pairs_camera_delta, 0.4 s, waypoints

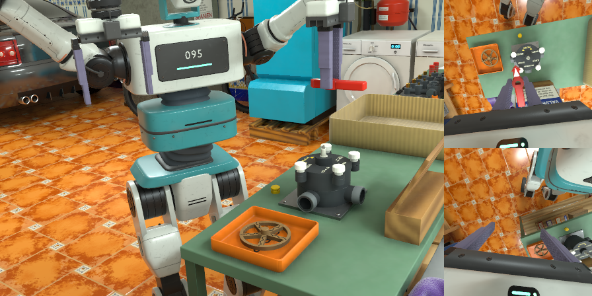R -230 -122 1042, 8 94 34, 91 -20 35, 128. L 230 -141 987, 8 94 33, 60 -30 74, 31. Camera 528, -7 -94 -34

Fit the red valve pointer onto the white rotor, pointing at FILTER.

R: position x=+0 y=+0 z=+0 rotation rx=+0.0 ry=+0.1 rz=+0.1 | L: position x=+2 y=+9 z=+60 rotation rx=+0.5 ry=-0.5 rz=-0.1 grip=-30
